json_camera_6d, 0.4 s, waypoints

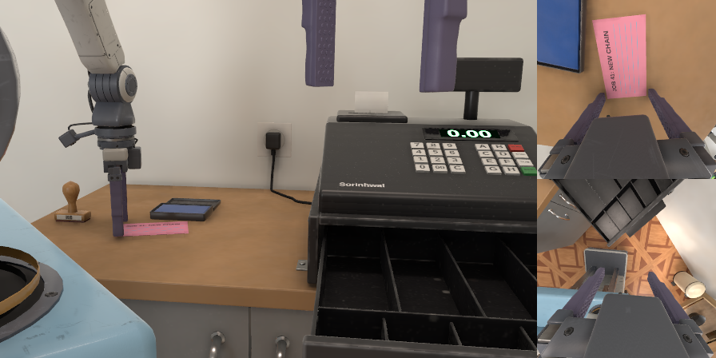R 61 -65 323, -1 98 20, 60 17 -78, 80. L -266 77 990, 0 98 21, 17 20 -96, 80. Camera 297, 0 -98 -20
{"right": {"position": [0.061, -0.065, 0.323], "rotation": [0.796, -0.119, 0.593, 0.605, 0.165, -0.779], "gripper": 0.080}, "left": {"position": [-0.266, 0.077, 0.990], "rotation": [0.985, -0.031, 0.169, 0.171, 0.203, -0.964], "gripper": 0.080}}

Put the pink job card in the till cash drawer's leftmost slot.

{"right": {"position": [0.061, -0.065, 0.323], "rotation": [0.796, -0.119, 0.593, 0.605, 0.165, -0.779], "gripper": 0.080}, "left": {"position": [-0.266, 0.084, 0.992], "rotation": [0.985, -0.032, 0.168, 0.171, 0.203, -0.964], "gripper": 0.080}}
